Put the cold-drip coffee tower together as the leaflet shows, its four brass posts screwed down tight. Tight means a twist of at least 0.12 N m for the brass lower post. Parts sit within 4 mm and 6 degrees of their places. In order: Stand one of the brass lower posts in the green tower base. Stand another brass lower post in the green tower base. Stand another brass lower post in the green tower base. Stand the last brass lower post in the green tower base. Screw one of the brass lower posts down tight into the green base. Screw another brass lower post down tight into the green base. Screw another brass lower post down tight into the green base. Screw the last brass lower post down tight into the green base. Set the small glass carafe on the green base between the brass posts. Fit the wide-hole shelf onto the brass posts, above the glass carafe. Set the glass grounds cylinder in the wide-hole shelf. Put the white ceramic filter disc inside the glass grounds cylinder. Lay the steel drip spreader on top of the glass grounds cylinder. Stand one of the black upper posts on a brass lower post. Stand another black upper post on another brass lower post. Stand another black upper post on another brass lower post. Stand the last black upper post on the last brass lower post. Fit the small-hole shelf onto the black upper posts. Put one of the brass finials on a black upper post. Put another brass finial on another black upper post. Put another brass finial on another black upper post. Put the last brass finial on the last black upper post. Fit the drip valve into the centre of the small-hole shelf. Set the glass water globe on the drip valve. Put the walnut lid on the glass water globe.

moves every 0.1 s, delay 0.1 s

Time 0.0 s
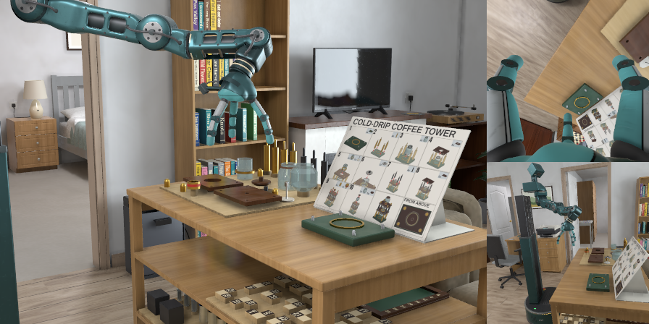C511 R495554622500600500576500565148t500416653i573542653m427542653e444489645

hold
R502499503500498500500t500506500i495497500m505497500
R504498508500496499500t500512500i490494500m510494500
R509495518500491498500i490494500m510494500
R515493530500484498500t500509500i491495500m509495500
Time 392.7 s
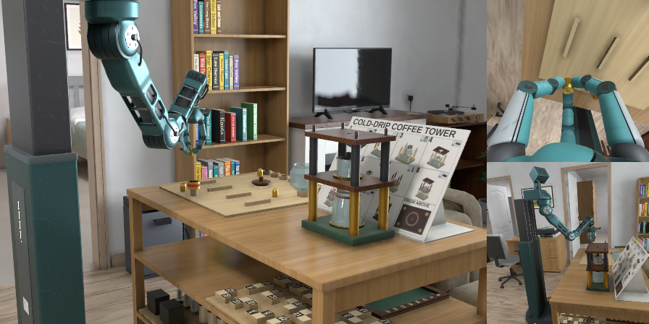C511 R460580748500600501534501406014t500485651i513508651m487508651e443557680

R559483483499512500500
R558483480499512500500
R555483478500512499500
R553484475500511499500
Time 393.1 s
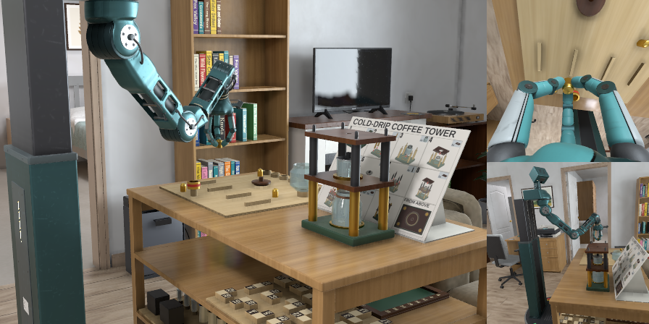C511 R484573740499600500517500402014t500485651i513508651m487508651e456552679

R552484472500511500500
R553483469500512500500
R553482465500512499500
R552482462500512499500
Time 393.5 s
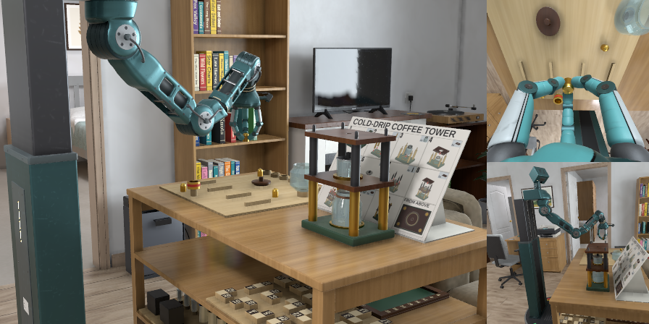C511 R506566728499600501501501400014t500485651i513508651m487508651e468547673

R551482459500512500500
R549483457499512500500
R546483454499512500500
R544483451500512499500
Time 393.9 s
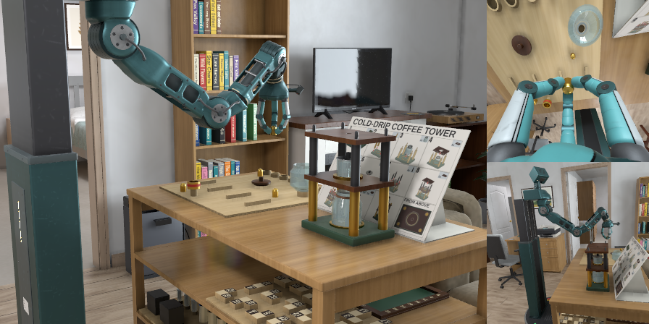C511 R524560713499600501486501401014t500485651i513508651m487508651e477542667

R542482448500512499500
R539482447500512500500
R535483447500512500500
R532484446499512500500
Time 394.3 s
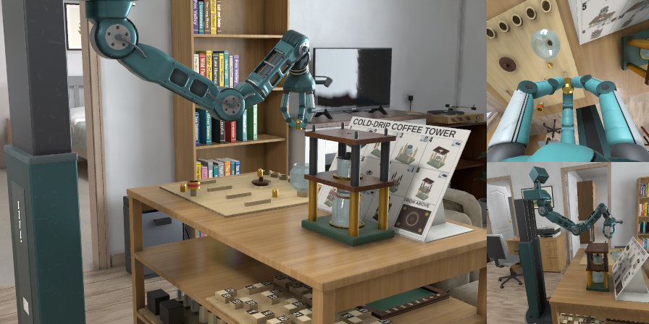C511 R543552690499600501467501406014t500485651i513508651m487508651e490534653

R530484443499511499500
R529483440500512499500
R526483437500512500500
R523483435500512500500
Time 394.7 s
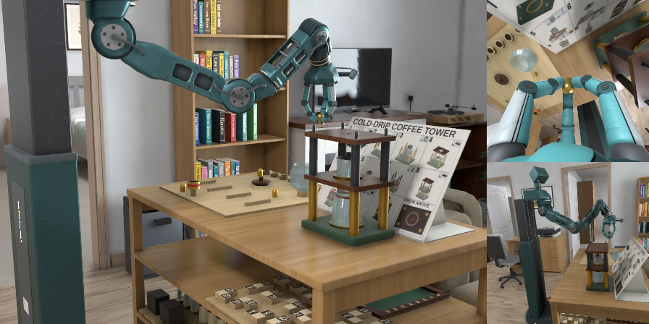C511 R554546669500600501453501412014t500485651i513508651m487508651e495529643

R519485433499512500500
R516487433499512500500
R513490432500512500500
R510492432500512499500
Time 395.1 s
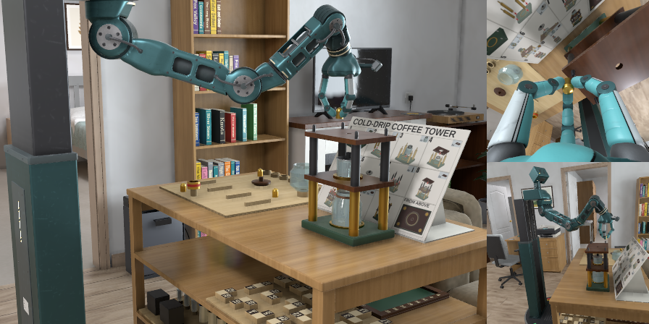C511 R563540638499600501437500422014t500485651i513508651m487508651e499520624

R506494433499511499500
R503494436499511500500
R500497441500510500500
R498499447500509500500
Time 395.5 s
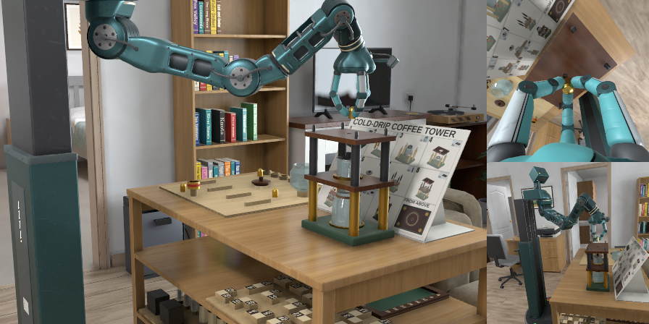C511 R566537610499600501425500434014t500485651i513508651m487508651e498515609

R497503462499506500500
R498503478499504500500
R499503492
hold
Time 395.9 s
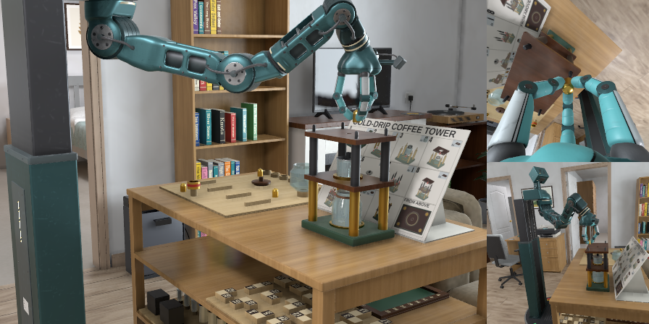C511 R565538597499600501420500440014t500485651i513508651m487508651e497514604

hold
hold
hold
hold
hold
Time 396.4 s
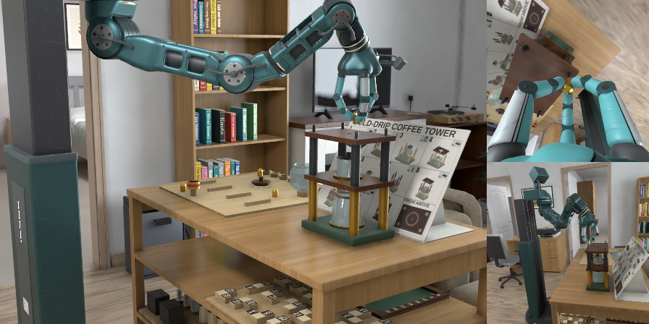C511 R565538596499600500420500440014t500485651i513508651m487508651e497514604

R500505500501500500500
R499509500
R499510499501500500500
R499507500
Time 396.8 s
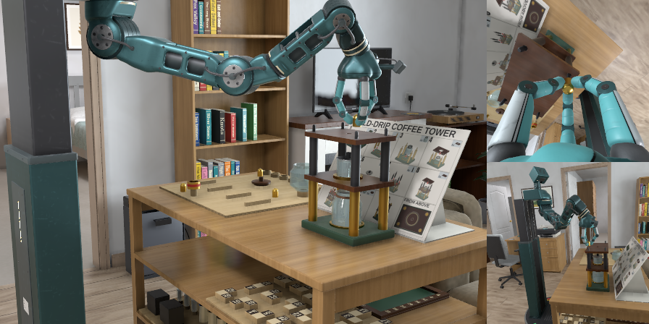C511 R565541596499600501420500440014t500485651i513508651m487508651e496516603

R499506500
R500506500
R500505500
R500506500
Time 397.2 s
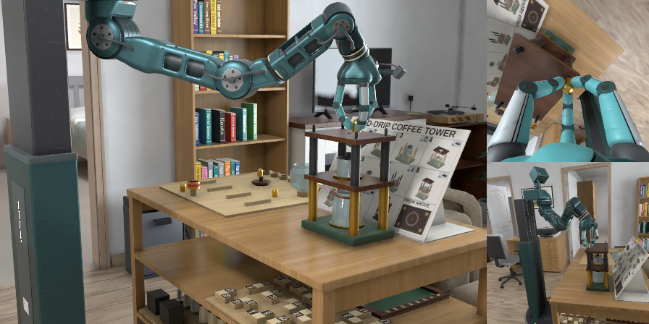C511 R564544596499600502420501440014t500485651i513508651m487508651e496518603

R500508500
R500509500
R500507500t500514492i482488488m518489489
R500504500i482488488m518489489
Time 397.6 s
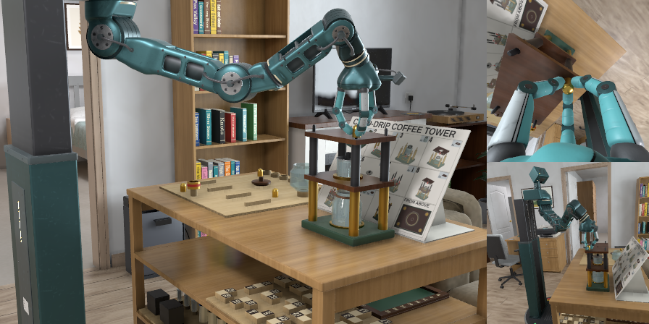C511 R564547596499600502420501440014t500485651i513508651m487508651e495520604

Ri482488488m518489489
Ri482488488
Ri482488488
Ri482488488
Ri482488488
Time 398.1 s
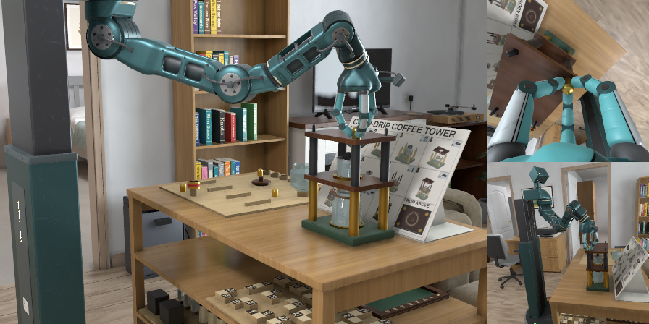C511 R565547596500600502420501440014t500485651i513508651m487508651e495520604

Ri482488489m518489489
Rt500511495i486491492m514491492
Rt500504499i495497498m505497498
Rt500499500i501500500m499500500
Rt500499500
Rt500498499i501501499m499501499
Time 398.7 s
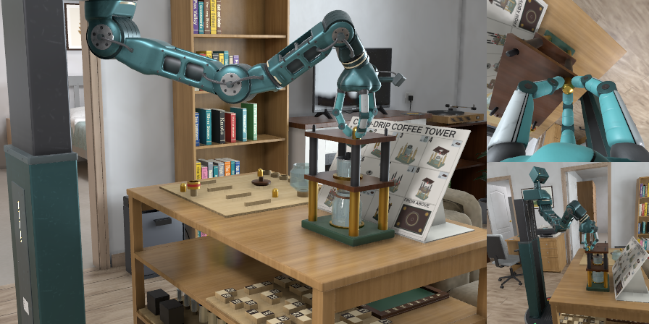C511 R564547596500600502420501440017t500484652i514508652m485508652e495520604

Rt500498499i502501499m498501499
Rt500495500i505503500m496503500
Rt500494501i506503501m495503501
hold
hold
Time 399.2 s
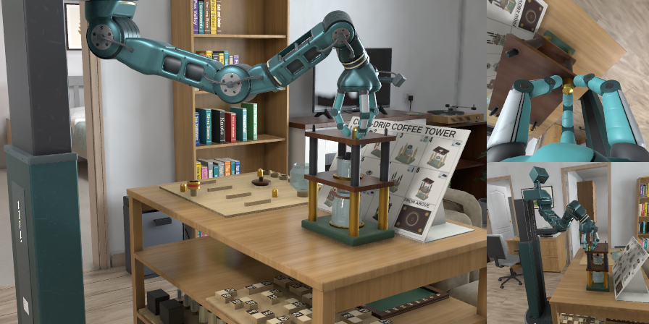C511 R564548596500600502420501440026t500479651i518511652m482511652e495520604

hold
hold
R500499501t500499500
R500493501
R500485501
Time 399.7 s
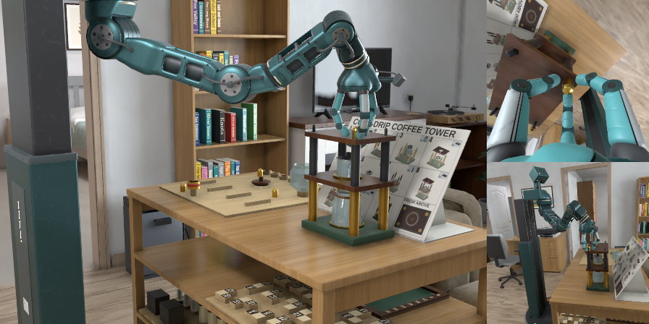C511 R565547596499600502420501440031t500476652i521512652m480512652e495520604

R500474503
R500468509500499500500
R501472526500496499500
R502482545500494499500
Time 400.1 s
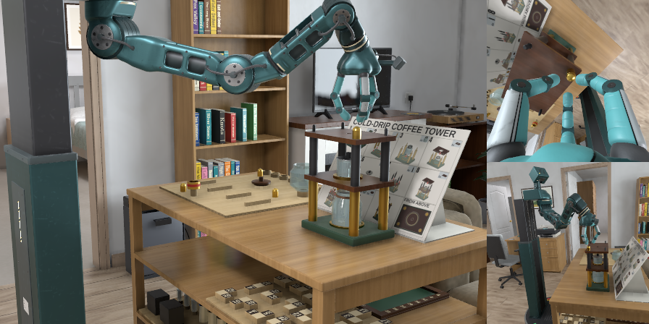C511 R565536599500600502421501439031t500476652i521512652m480512652e497515604

R500496560500492499500
R498505568500491499500
R494510571500490499500
R491510570501490499500
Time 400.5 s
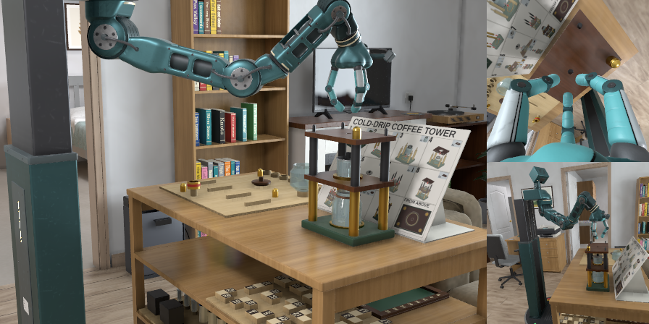C511 R564536627502600501430502429031t500476652i521512652m480512652e499519620

R488514568501491499500
R485519566501491499500
R482529565501491499500
R479537562501491499500
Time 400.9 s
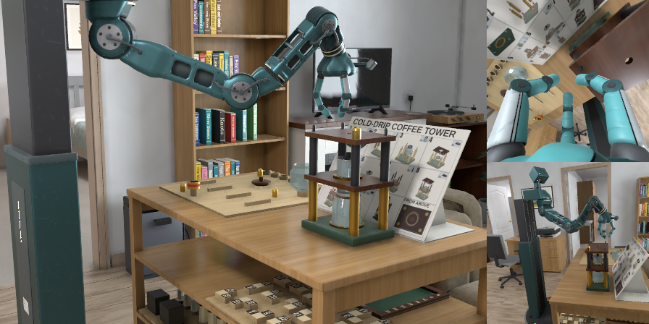C511 R558544655503600503440504420031t500476652i521512652m480512652e495529636

R477542558501491499500
R476542554501491499500
R475542551501492499500
R473542549501492499500
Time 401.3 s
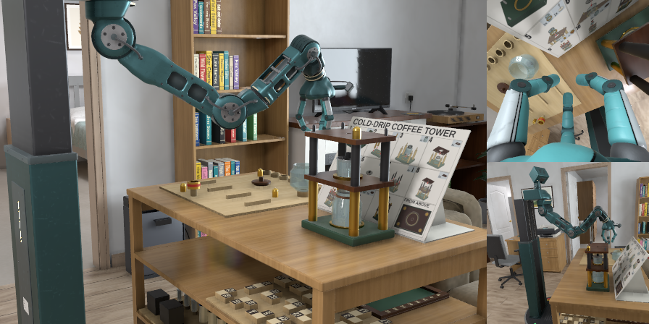C511 R550559676504600504449505414031t500476652i521512652m480512652e488540645

R471542548501492499500
R469542547501492500500
R466544546501491500500
R464547544501491499500
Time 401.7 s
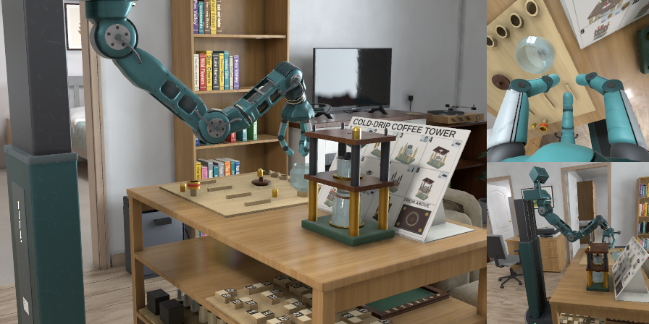C511 R536579698504600505461507408031t500476652i521512652m480512652e473553655

R467547538502492499500
R472543530502494499500
R481533519501496500500
R489522510
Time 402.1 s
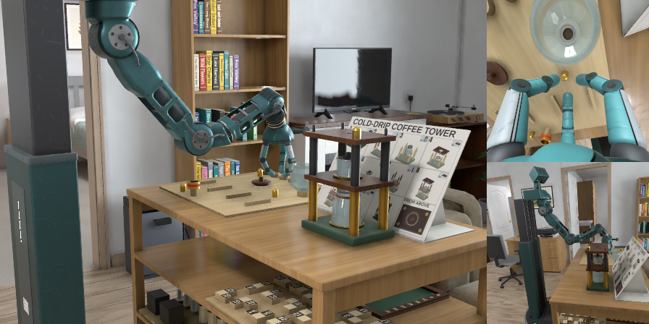C511 R525595711505600507469508405031t500476652i521512652m480512652e464560657

R496511504
hold
hold
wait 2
R500508499
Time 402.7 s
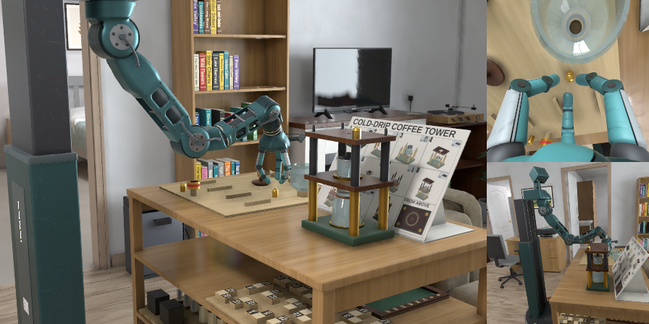C511 R523599712505600507470508405031t500476652i521512652m480512652e462561657

R500517498500499500500
R499524498
R500523500t500502500i498499500m502499500
R500516500t500507500i493496500m507496500
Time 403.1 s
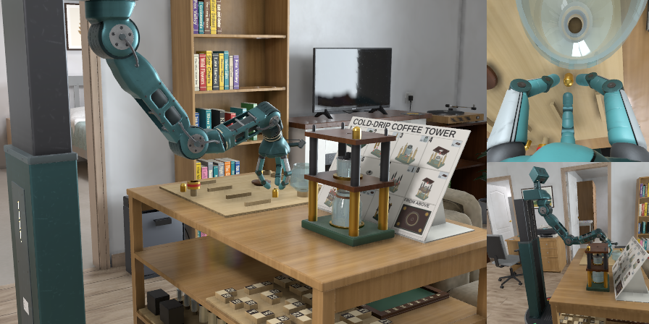C511 R523606712504600507471508405031t500476652i521512652m480512652e460563656

R500508500t500511500i490494500m510494500
Rt500511500i491495500m509495500
Rt500503499i495497498m505497498
Rt500508495i488493492m512493492
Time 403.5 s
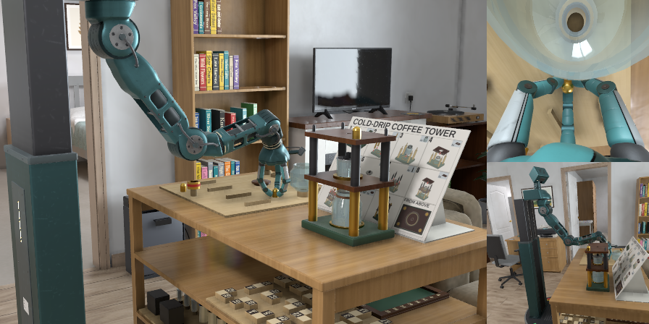C511 R523610712505600507471508405016t500484653i514508653m486508653e460563656

Rt500514491i480489486m520489486
Rt500516491m520488486
Rt500515492m519489487
hold
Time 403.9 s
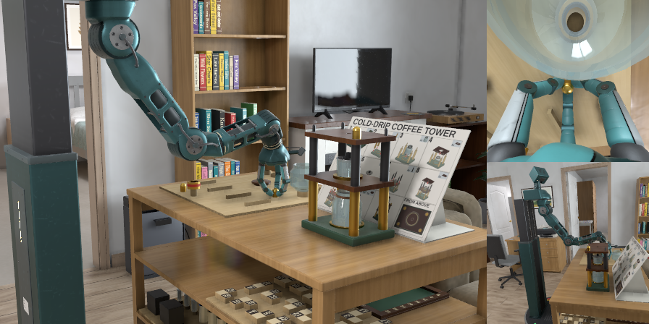C511 R523610712505600507471508405014t500485651i513507651m487507652e460563656

Rm519489488
R500498501
R500493501
R500485500
R500472499
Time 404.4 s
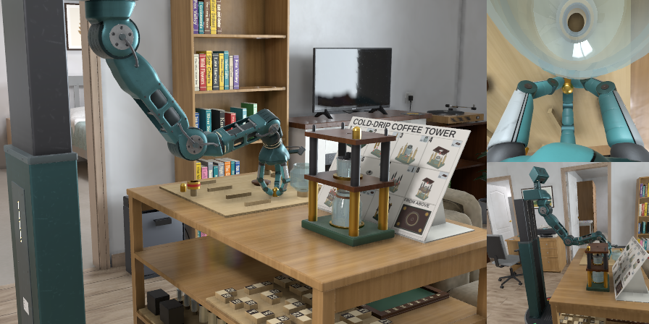C511 R523608712505600507471508405014t500485651i513507651m487507651e460563656

R502460499
R508454495500503500500
R515455489500505500500
R528458479500509501500
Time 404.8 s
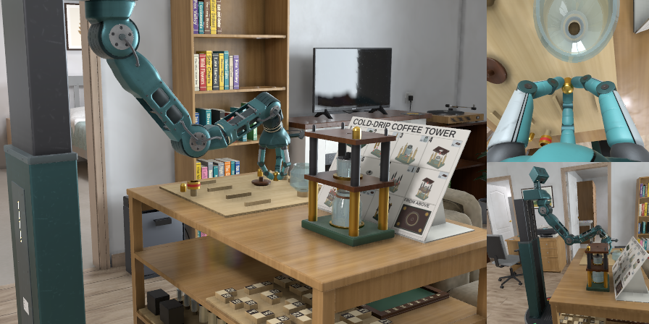C511 R525592710505600507468509406014t500485651i513507651m487507651e465559658

R540462469500513501500
R545467461499516501500
R545470458499516501500
R543470456499516500500
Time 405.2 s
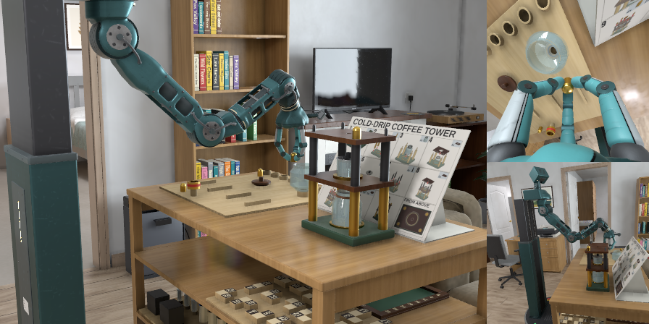C511 R541577697505600506451508413014t500485651i513507651m487507651e477550654

R541470454499516500500
R538470452500516500500
R537471449500516500500
R536471446499516500500
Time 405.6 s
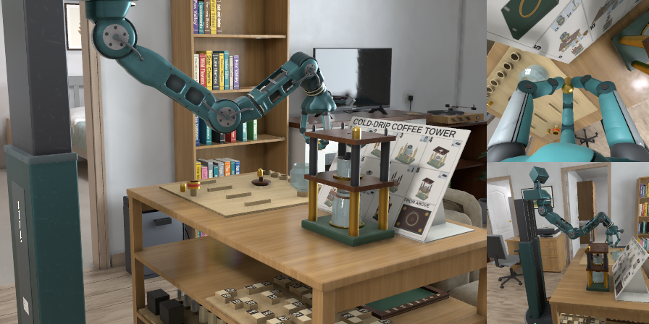C511 R558564678506600505433507427014t500485651i513507651m487507651e488539646

R534471445499515501500
R530472444499515500500
R527473443500515500500
R526474440500516500500
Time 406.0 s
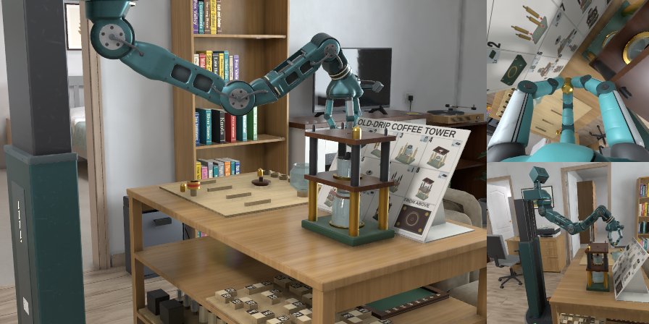C511 R570554657505600503420506441014t500485651i513507651m487507651e495530639

R525473436499516500500
R521475435499516500500
R518476437500515500500
R513480442500513500500
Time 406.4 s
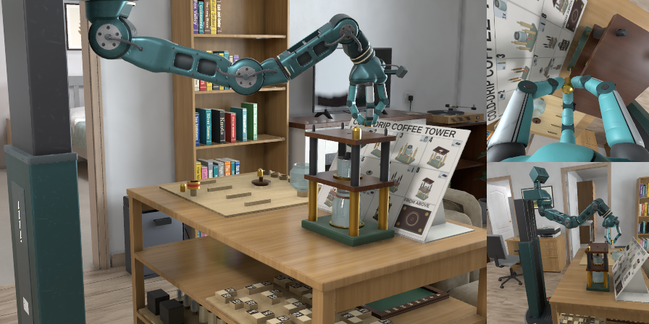C511 R581543628505600501407505463014t500485651i513507651m487507651e502511623

R510485450499511500500
R506493466499508500500
R503498481499505499500
R501500492
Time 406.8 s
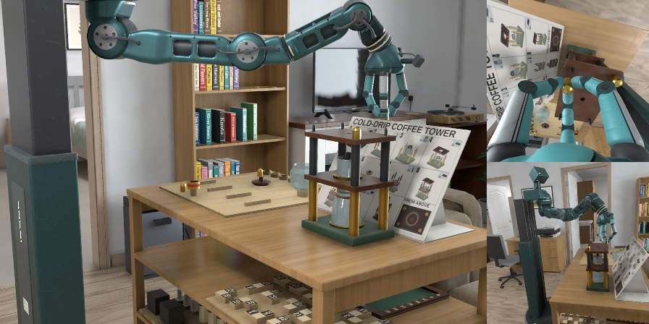C511 R584538610504600501403504477014t500485651i513507651m487507651e502501616

R501500498
hold
hold
hold
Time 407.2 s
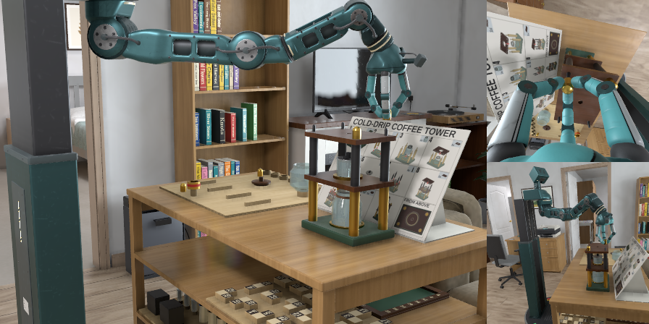C511 R584538609505600500403505478014t500485651i513507651m487507651e502501615

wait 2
R500503501501500501500
R500506501503500501500
R500507500
R500507500
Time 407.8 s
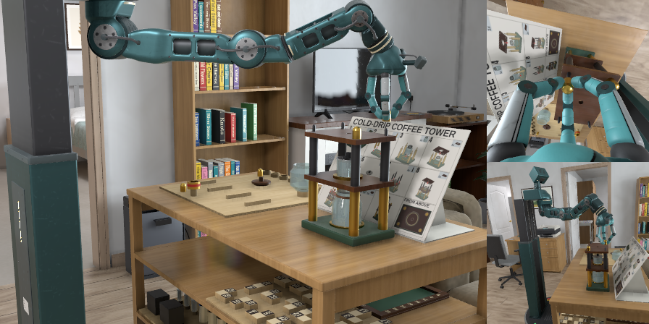C511 R584539609504600502403504478014t500485651i513507651m487507651e502501615

R500507500
R500506500
R499506500
R499505500
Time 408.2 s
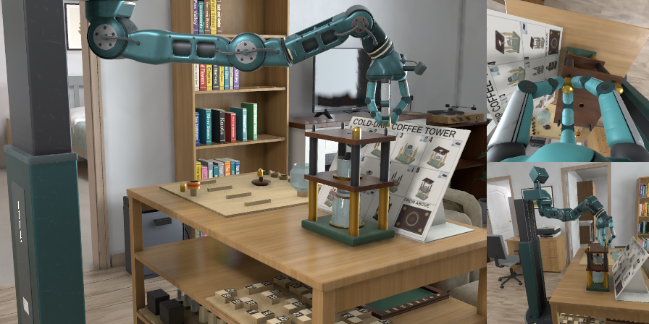C511 R585542609504600502403505478014t500485651i513507651m487507651e502503615

R499506500500500501500
R500506500
R500507500
R500509501
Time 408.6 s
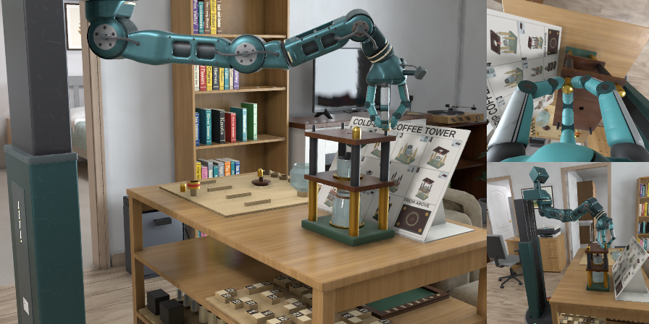C511 R584545609503600502403504478014t500485651i513507651m487507651e502504615

R500507501
R500504500i482488488m518488488
hold
hold
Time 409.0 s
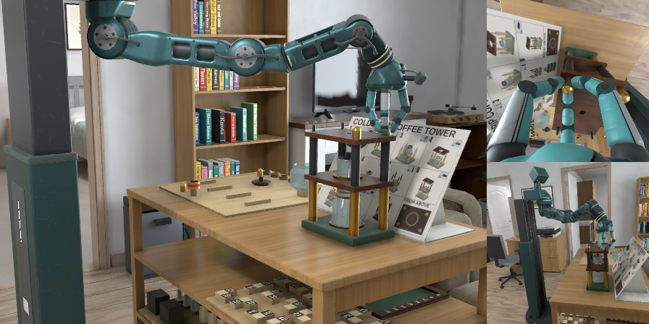C511 R584547609503600502403504478014t500485651i513507651m487507651e502505615

hold
Ri482488488m518488488
Rt500511495i486491492m514491492
Rt500504499i495497498m505497498
Rt500499500i501500500m499500500
Rt500499500
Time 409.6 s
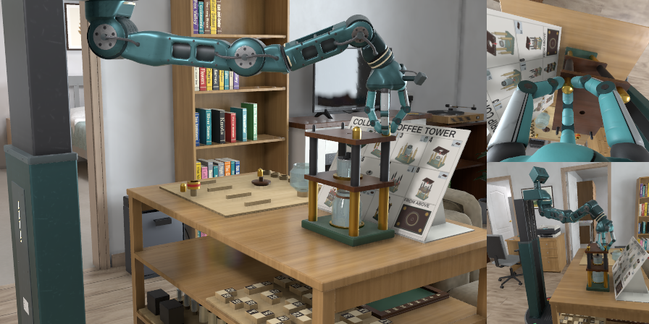C511 R584547609503600502403504478015t500484652i513508652m486508652e502505615

R500501500t500498499i501501499m499501499
Rt500498499i502501499m499501499
Rt500494500i505503500m495503500
Rt500494501i506504501m494504501
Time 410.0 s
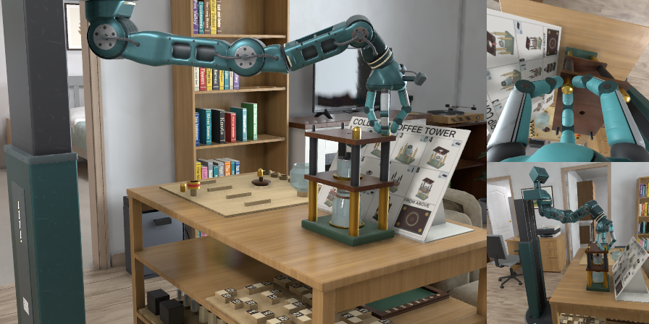C511 R584547609503600502403504478021t500481651i516509651m484509651e502505615

Rt500496501m495503501
Rt500498501
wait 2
R500498500
R500493500
